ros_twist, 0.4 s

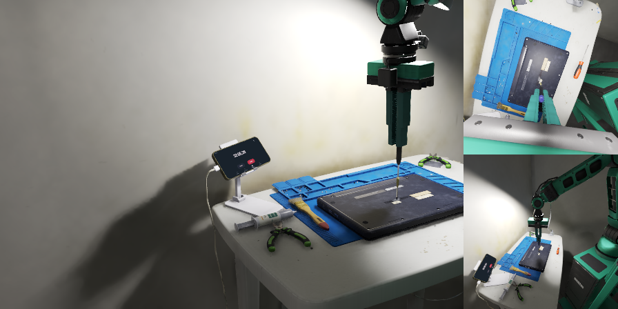R 523 412 175, 2 -2 -100, -58 -82 0, 9. Camera -418 359 460, 86 41 -31, 41 -91 -8

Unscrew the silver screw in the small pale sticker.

twist: {linear: {x: 0.011, y: 0.004, z: -0.001}, angular: {x: 0.00, y: 0.00, z: -1.98}}
gripper: {position: 0.000}
